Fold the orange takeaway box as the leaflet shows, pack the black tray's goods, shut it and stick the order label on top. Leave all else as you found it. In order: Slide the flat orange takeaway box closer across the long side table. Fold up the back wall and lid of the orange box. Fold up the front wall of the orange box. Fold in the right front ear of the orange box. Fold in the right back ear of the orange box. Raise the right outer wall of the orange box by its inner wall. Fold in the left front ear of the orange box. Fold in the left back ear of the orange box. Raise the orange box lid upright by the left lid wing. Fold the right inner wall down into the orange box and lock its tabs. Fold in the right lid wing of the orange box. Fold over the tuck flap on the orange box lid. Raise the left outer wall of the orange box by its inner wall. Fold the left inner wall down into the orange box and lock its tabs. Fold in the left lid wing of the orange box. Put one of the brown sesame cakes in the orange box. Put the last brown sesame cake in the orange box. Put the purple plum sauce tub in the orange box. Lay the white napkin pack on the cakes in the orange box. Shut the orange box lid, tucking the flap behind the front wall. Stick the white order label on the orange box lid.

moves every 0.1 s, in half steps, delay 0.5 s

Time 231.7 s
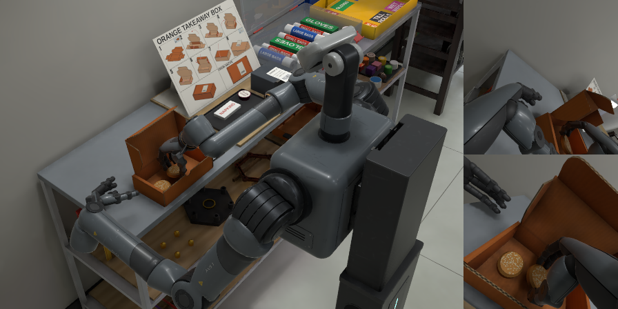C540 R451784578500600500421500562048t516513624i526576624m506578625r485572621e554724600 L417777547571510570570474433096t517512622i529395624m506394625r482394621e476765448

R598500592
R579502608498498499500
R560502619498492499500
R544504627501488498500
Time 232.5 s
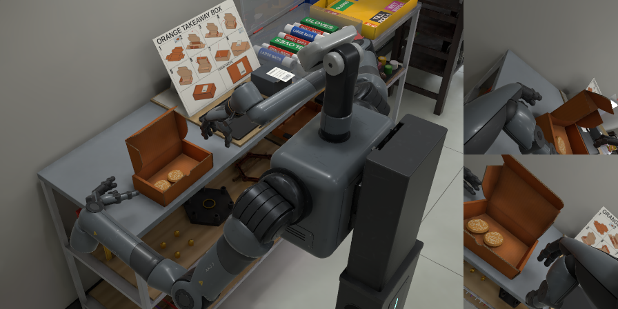C540 R487772600500600500421500561061t517508624i527585625m506586625r484586621e594707608 L417777547571510570570474433096t517512622i529395624m506394625r482394621e476765448

R531504634500484500500
R533502635501484498500
R532502633501484498500
R528502619502486501500
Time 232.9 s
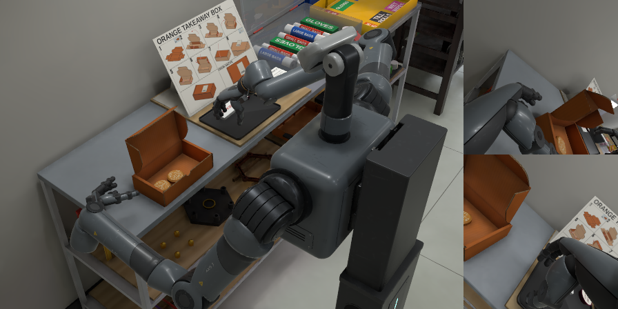C540 R495773629500600500415500552061t517508624i527585625m506586625r484586621e603699606 L417777547571510570570474433096t517512622i529395624m506394625r482394621e476765448

R523502605502488501500
R524502591501488498500
R514500554
R507500518
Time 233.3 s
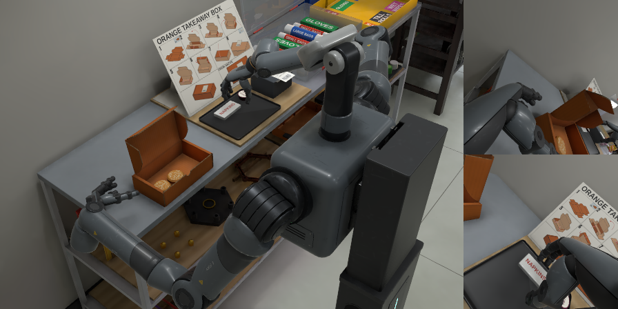C540 R502773659501600499409501542061t517508624i527585625m506586625r484586621e599698607 L417777547570510570570474434096t517512622i529395624m506394625r482394621e476764448

hold
hold
hold
R500502503
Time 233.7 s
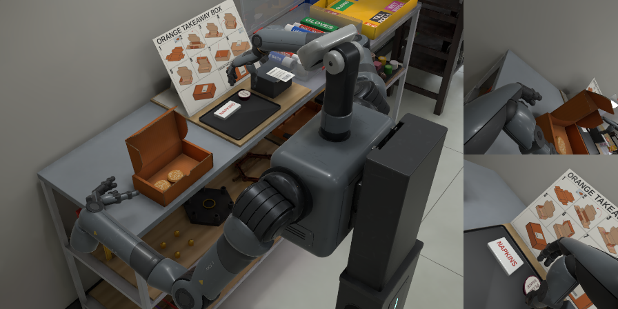C540 R507774682500600499405500532061t517508624i527585625m506586625r484586621e585706609 L417777547570510570570474434096t517512622i529395624m506394625r482394621e476764448

hold
hold
hold
R501528498
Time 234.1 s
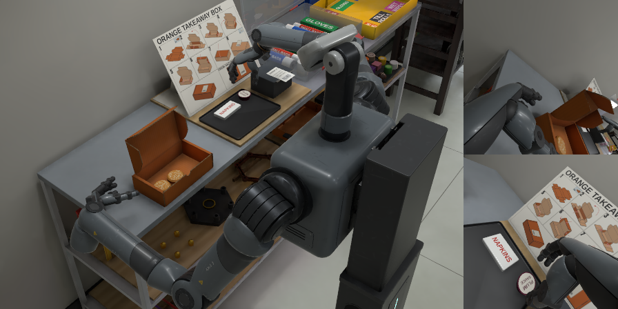C540 R508774684500600500405500531061t517508624i527585625m506586625r484586621e583707609 L417777547571510570570474433096t517512622i529395624m506394625r482394621e476764448

R501556496
R498558496
R500542500
R505526496
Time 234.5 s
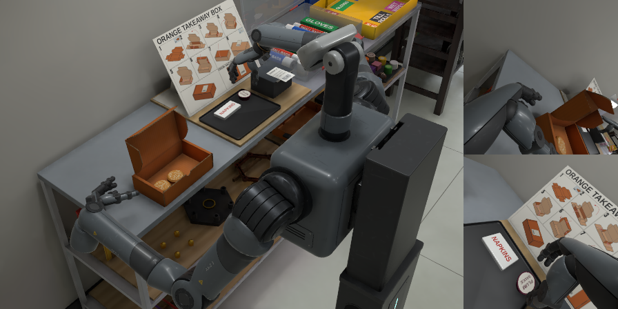C540 R508774684500600500405501531061t517508624i527585625m506586625r484586621e583707609 L417777547571510570570474433096t517512622i529395624m506394625r482394621e476764448

R515514494
R522504494
R524500495e527488501
R522500491e526484502
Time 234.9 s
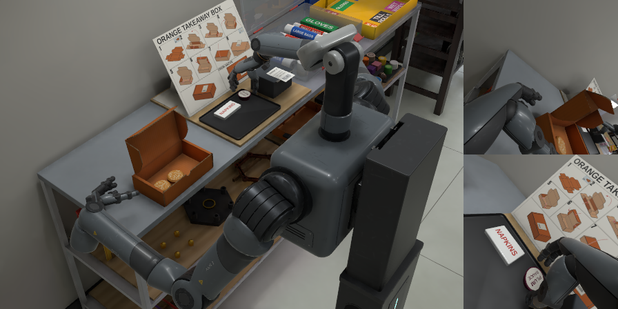C540 R508784684501600500405501531061t517508624i527585625m506586625r484586621e581711609 L417777547571510570570474433096t517512622i529395624m506394625r482394621e476764448

R522500491
R518498493
R512500497
R500502500
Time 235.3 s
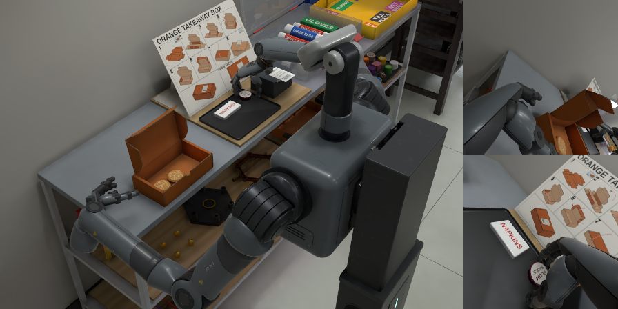C540 R511787683500600500405500532061t517508624i527585625m506586625r484586621e583712609 L417777547571510570570474433096t517512622i529395624m506394625r482394621e476764448

R489504502
R486510502
R490516503
R496512502
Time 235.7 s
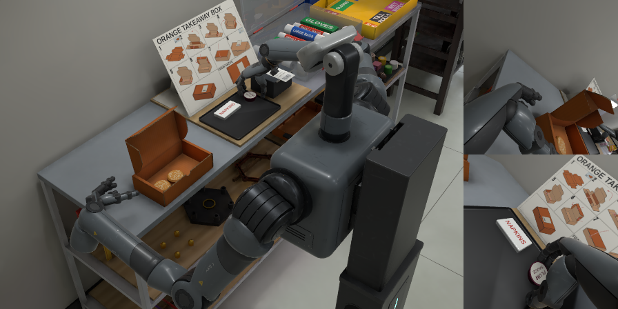C540 R515787681500600500405500532061t517508624i527586625m506586625r484586621e589710609 L417777547571510570570474433096t517512622i529395624m506394625r482394621e476765448

R500506500
R503500500
R503500500
hold
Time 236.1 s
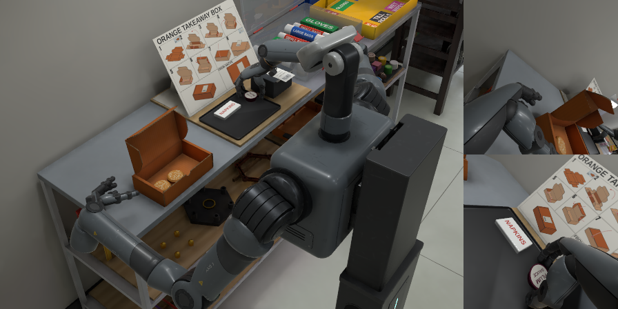C540 R514788682500600500405501532061t517508624i527586625m506586625r484586621e587711609 L417777547571510570570474433096t517512622i529395624m506394625r482394621e476765448

hold
Rt500501500i500499500m500499500
R500498500t500505500i499494500m500495500r500495500
hold
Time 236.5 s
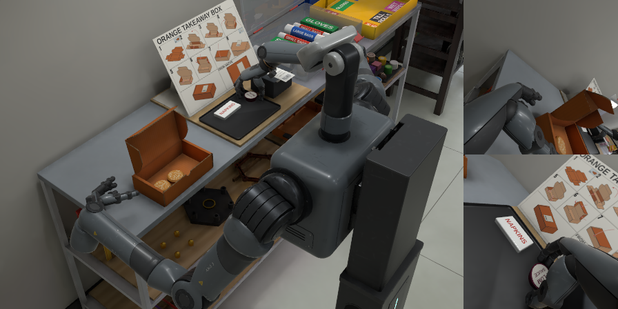C540 R513790682500600500405500532062t517508624i527586625m506586625r484586621e586712609 L417777547571510570570474433096t517512622i529395624m506394625r482394621e476765448

R500498500t500505500i499495500m500495500
R500498500t500504500i500495500m500495500r500495500
Rt500504500i500495500m500495500r500495500
Rt500504500i500495500m500495500r500495500
Rt500504500i500495500m500495500r500495500
Rt500499500i500495500m500495500r500495500
Rt499500500i500499500m500499500r501494500
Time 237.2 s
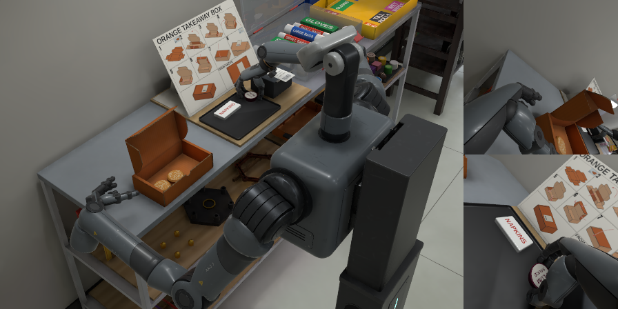C540 R514789682500600500405501532052t517512624i527580625m506581625r484582621e586712609 L417777547571510570570474433096t517512622i529395624m506394625r482394621e476765448

Rt500505500i500499500
Rt500509499r500497500
R500498500t501508499i500498499m500499499
R500488500t501508499i500495499m500496499r500498500
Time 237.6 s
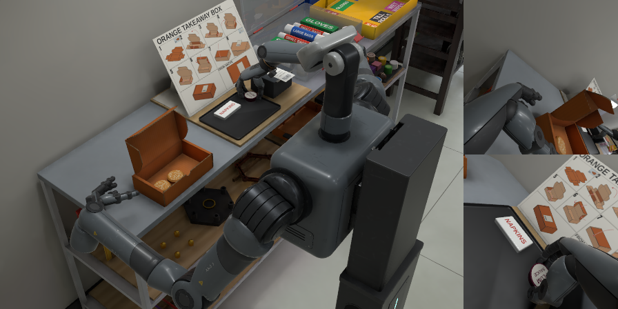C540 R513789682500600500405501532043t517516624i526575625m506576625r485576621e586712609 L417777547571510570570474433096t517512622i529395624m506394625r482394621e476765448

R500474500t501506499r500498500
R500460500
R500450500
R498438499
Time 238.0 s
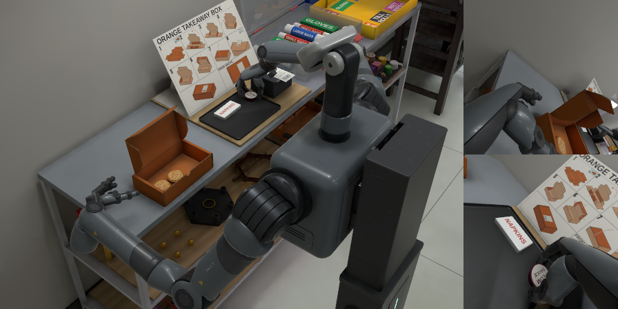C540 R513789682500600500405501532042t517516624i526574625m506575625r485570621e586712609 L417777547571510570570474433096t517512622i529395624m506394625r482394621e476765448

R498436499
R500460500
R500486500
hold
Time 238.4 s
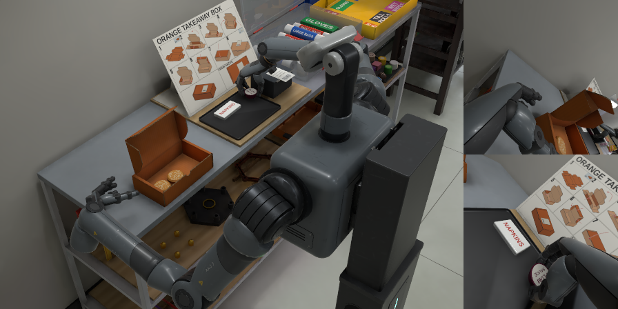C540 R514784682501600500405501532040t517517623i526574624m506574625r486568621e588709609 L417777547571510570570474433096t517512622i529395624m506394625r482394621e476765448

hold
hold
hold
hold
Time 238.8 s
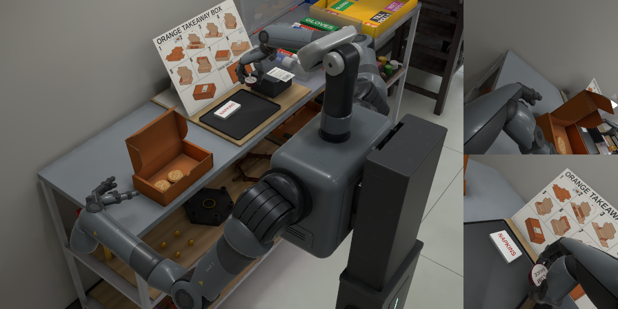C540 R513773682501600500405500532040t517517623i526573624m506574625r486568621e591704609 L417777547571510570570474433096t517512622i529395624m506394625r482394621e476765448

R500500497
hold
hold
hold
hold
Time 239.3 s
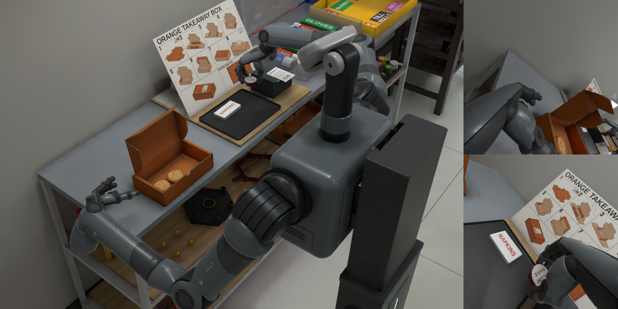C540 R513773682500600500405501532040t517517623i526573624m506574625r486568621e591704609 L417777547571510570570474433096t517512622i529395624m506394625r482394621e476765448

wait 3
R483498447e534476495
R465498391500498500500e556458490
R460498364e557458485
R460498364500498500500e540466487
R458500367499498502500e527478491
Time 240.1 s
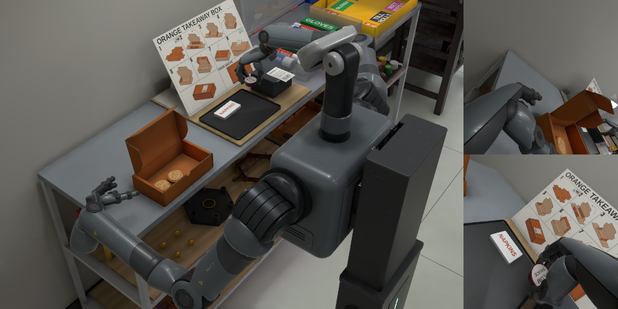C540 R513773682501600500405501532040t517517623i526573624m506574625r486568621e591704609 L417777547571510570570474433096t517512622i529395624m506394625r482394621e476765448

R458500367499498502500
R461502367
R459498368499498502500
R458498370
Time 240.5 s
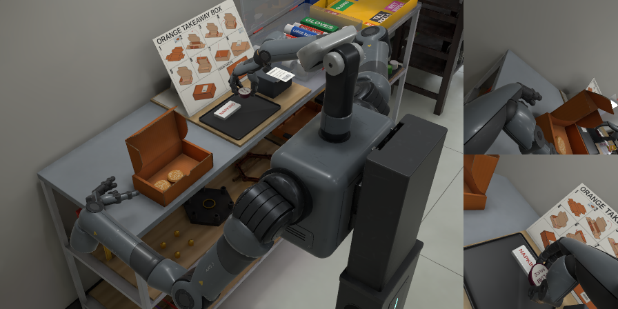C540 R507773660501600501405501531040t517517623i526573624m506574625r486568621e600698607 L417777547571510570570474433096t517512622i529395624m506394625r482394621e476765448

R458498370498498499500
R452500375498498499500
R441498382
R427500394499498502500e419546514
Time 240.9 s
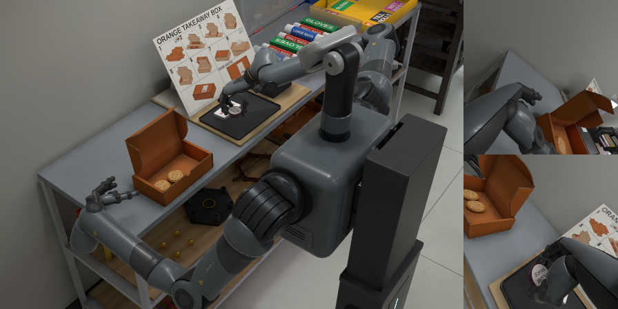C540 R498773631501600501405500530040t517517623i526573624m506574625r486568621e604695606 L417777547571510570570474433096t517512622i529395624m506394625r482394621e476765448

R414502412e404546510
R407508444e400546502
R411516475e412534496
R435532496e436532492
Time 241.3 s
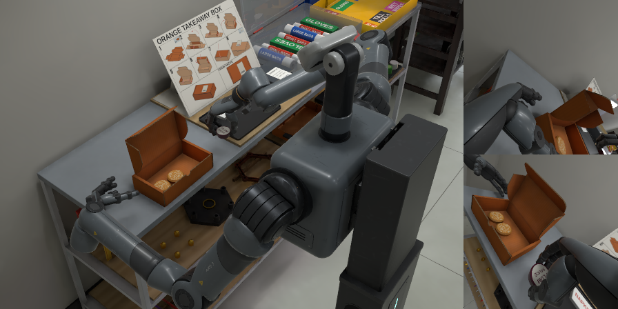C540 R488772603501600500404501528040t517517623i526573624m506574625r486568621e600700607 L417777547571510570570474433096t517512622i529395624m506394625r482394621e476765448

R464552505e463536489
R485566506e483538489
R496568505e490536490
R500556503
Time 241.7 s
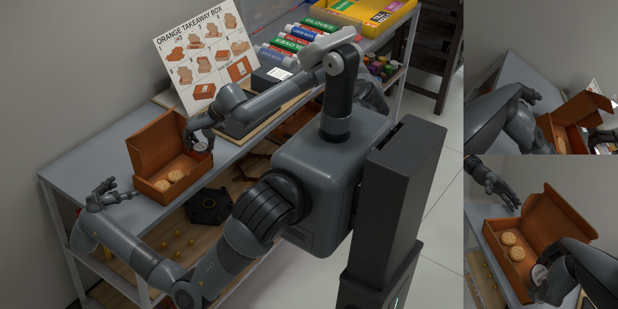C540 R469773587500600500404500528040t517517623i526573624m506574625r486568621e581711609 L417777547570510570570474434096t517512622i529395624m506394625r482394621e476765448

R499540502 L500500500
R500522500
hold
hold
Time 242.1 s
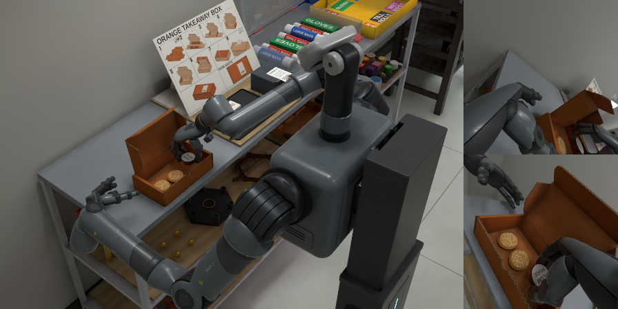C540 R462785587500600500404501527040t517517623i526573624m506574625r486568621e571718607 L417777547570510570570474434096t517512622i529395624m506394625r482394621e476765448

R500498500
hold
hold
L500500497
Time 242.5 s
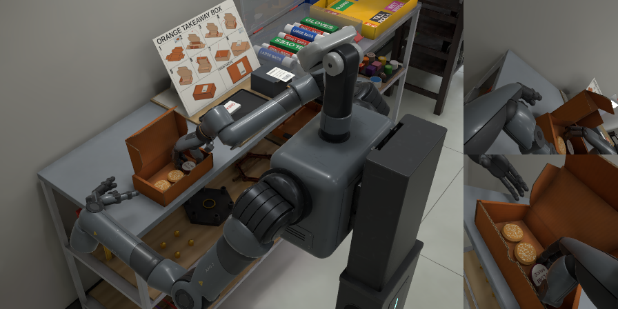C540 R461792587500600500404500527040t517517623i526573624m506574625r486568621e570723606 L417777547571510570570474433096t517512622i529395624m506394625r482394621e476765448

R502498501
hold
hold
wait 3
R502500501 L500498503
